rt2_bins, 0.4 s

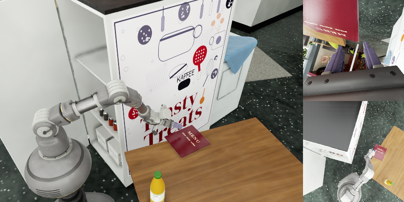R 304 -656 51, 21 -81 -55, 77 49 -41, 47. Camera -782 -512 1125, 78 1 -63, 2 -100 0

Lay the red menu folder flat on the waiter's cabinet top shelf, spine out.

0 142 119 116 90 171 118 129
